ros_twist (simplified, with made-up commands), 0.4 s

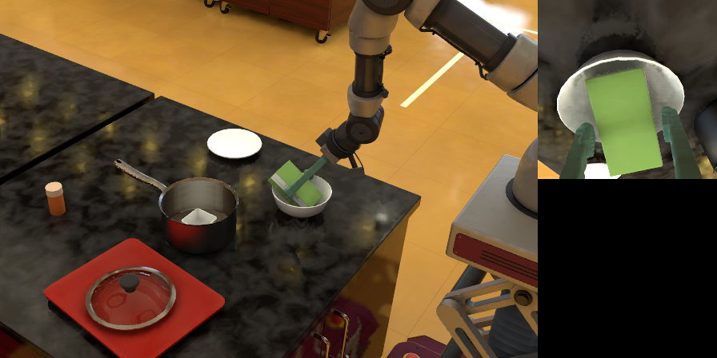R 575 16 79, 55 2 -84, -3 100 0, 77. Camera -87 1182 1023, 44 -69 -57, -83 -56 3

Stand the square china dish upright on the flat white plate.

twist: {linear: {x: 0.023, y: 0.098, z: 0.127}, angular: {x: 0.01, y: 0.09, z: -0.02}}
gripper: {position: 0.077}
